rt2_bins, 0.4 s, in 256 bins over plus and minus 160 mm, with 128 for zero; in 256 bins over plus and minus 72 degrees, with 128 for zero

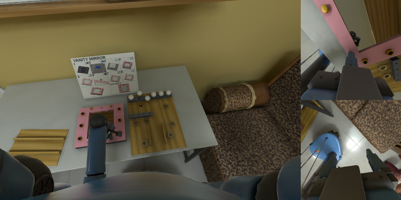R 31 -511 117, 0 0 -100, -40 -92 0, 94. L 348 254 72, -1 0 -100, 90 -43 -1, 0. Base. Camera 100 3 884, 54 3 -84, 5 -100 0

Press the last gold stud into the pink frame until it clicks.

0 128 128 128 128 128 128 0 128 128 118 128 128 128 254 128 128 128
